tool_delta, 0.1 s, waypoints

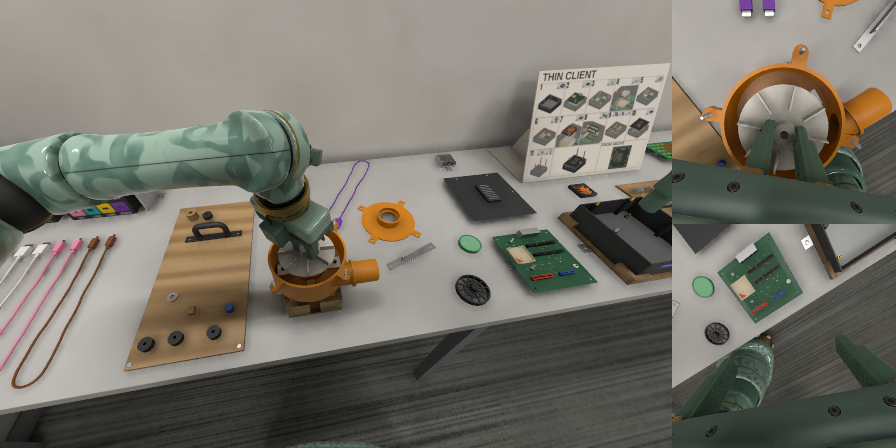R 490 233 240, 0 100 -1, 99 0 -17, 110. L -53 349 261, 10 99 13, 80 0 -59, 22. Base. Head 0 48. Camera 1290, 0 74 67, 100 0 0

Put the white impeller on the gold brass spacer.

R500500499500500500500 L499500501501500500478 B500501500 E497499
